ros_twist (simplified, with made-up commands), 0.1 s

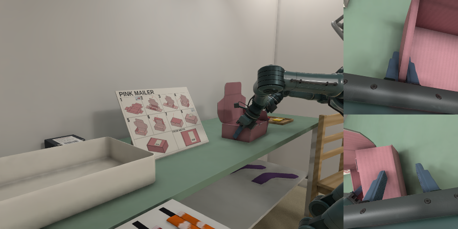R 529 -113 85, 51 49 -70, 0 -82 -57, 58. L 517 182 25, 52 2 -85, 0 -100 -3, 9. Base. Camera 0 1288 331, 64 -75 -17, -76 -65 0

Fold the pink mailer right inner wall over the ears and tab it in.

right_twist: {linear: {x: -0.005, y: 0.128, z: 0.014}, angular: {x: -0.01, y: -0.16, z: -0.07}}
right_gripper: {position: 0.058}
left_twist: {linear: {x: 0.000, y: 0.000, z: 0.000}, angular: {x: 0.00, y: 0.00, z: 0.00}}
left_gripper: {position: 0.005}
cmd_vel: {linear: {x: 0.000, y: 0.000}, angular: {z: 0.00}}
